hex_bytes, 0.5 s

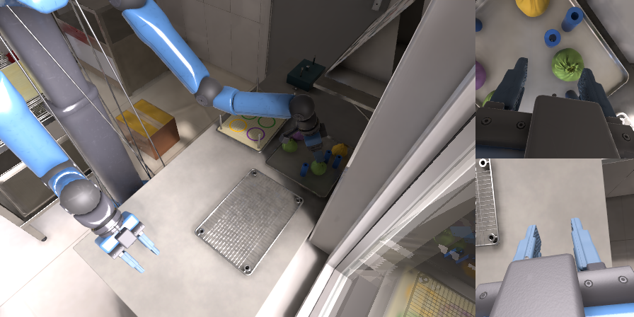R -233 702 226, 47 82 -32, -57 1 -82, 42. L 275 762 620, 41 91 2, 3 1 -100, 68. Base. Camera 848, -1 79 61, 100 1 0

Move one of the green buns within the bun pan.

8008008008008008008DF85892282583781C775476800800800
